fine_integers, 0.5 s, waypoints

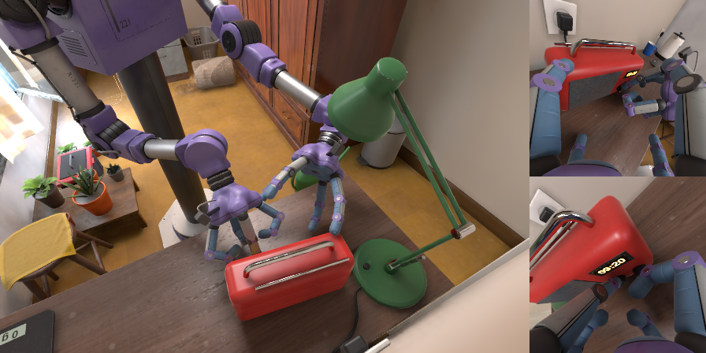R 653 -351 77, 65 -38 -65, -56 33 -76, 19, tips 0 -4 181, 34 0 132, 0 34 132, -34 0 132. L 693 -228 128, -6 -91 -40, -38 -35 86, 195, tips 0 110 179, 109 0 179, 0 -110 179, -110 0 179. Camera 809 -562 650, -33 57 -75, 88 47 -3
65333,-35103,7714,-12544,21956,-10080,1898,0,-440,18106,3445,24,13200,15,3418,13225,-3443,-11,13199,69316,-22843,12840,19408,-4255,1939,19540,0,10973,17887,10870,16,17891,-2,-10980,17880,-10984,2,17878

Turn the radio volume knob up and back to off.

66990,-34025,6619,-12691,22095,-9869,1006,0,539,17501,3456,27,13191,5,3373,13300,-3431,-42,13244,68791,-22786,11855,19627,-3933,1259,19540,0,10979,17881,9352,-1772,18196,-2,-10987,17877,-10987,2,17877
